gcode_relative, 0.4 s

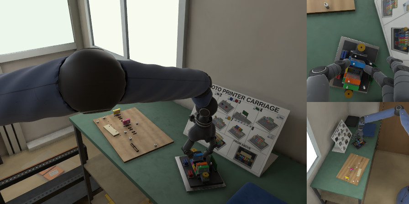R -95 -1073 85, 19 -10 -98, -10 -99 8, 68, tips 0 -32 177, 15 90 178, -15 27 179. Base. Camera -692 -567 736, 79 -39 -47, -45 -89 -1

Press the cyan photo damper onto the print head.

G91 G1 X0.8 Y0.1 Z-6.7 A0.0 B0.0 C0.0 S53.1
M100 (thumb) 0.0 -5.7 1.9
M100 (middle) 0.0 4.5 1.9
